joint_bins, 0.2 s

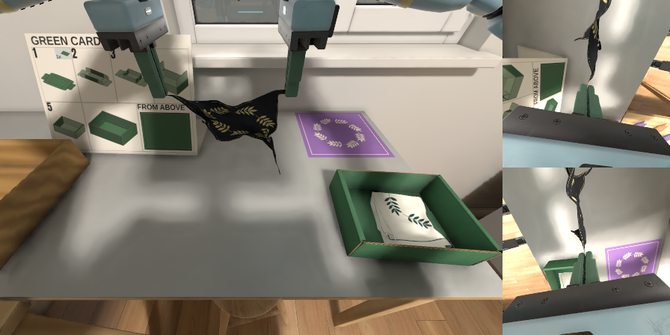R joints 149 13 -84 67 106 -108 -35, 575 -71 1010, 0 -1 -100, 100 4 0, 2. L joints 149 27 -85 76 107 -109 -38, 572 162 1009, 0 0 -100, -100 2 0, 2. Torso joints 251. Base. Head 0 46. Camera 241 0 1152, 70 0 -72, 0 -100 0

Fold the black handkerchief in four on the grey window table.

128 128 128 128 128 128 128 0 128 128 128 128 128 128 128 5 128 128 128 128 128 128
